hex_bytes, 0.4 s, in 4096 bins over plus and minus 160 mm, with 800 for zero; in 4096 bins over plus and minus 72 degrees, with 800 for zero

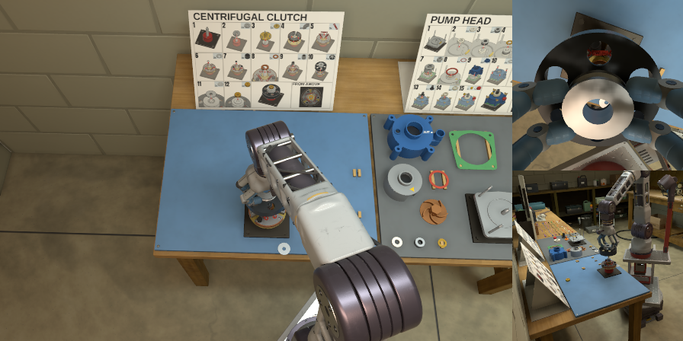R 25 1021 392, 0 100 0, 95 0 32, 41, tips 18 -28 132, 18 29 131, -18 26 130, -18 -25 130. Base. Camera 1199, 0 92 40, 100 0 0

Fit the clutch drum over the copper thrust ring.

7B281DA03800800800CB8800800800800800800800800800800800800800800800
